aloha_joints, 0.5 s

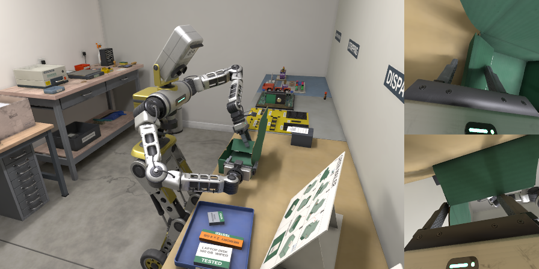R joints 37 43 -45 78 143 -68 87, 467 -115 904, 0 100 -5, -100 0 3, 110. L joints 108 39 -123 124 58 -55 99, 440 115 885, 46 -14 -88, 0 -99 16, 63. Torso joints 374. Base. Camera 701 -1183 1538, -34 84 -42, 93 37 -2
[1.878, 0.689, -2.147, 2.161, 1.013, -0.964, 1.724, 0.57, 0.639, 0.746, -0.794, 1.358, 2.503, -1.194, 1.517, 1.00, 0.374, 0.000, 0.000, 0.000]

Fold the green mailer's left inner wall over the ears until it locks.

[1.793, 0.552, -2.190, 2.127, 0.839, -1.120, 1.849, 0.00, 0.633, 0.742, -0.798, 1.350, 2.482, -1.188, 1.487, 1.00, 0.373, 0.000, 0.000, 0.000]
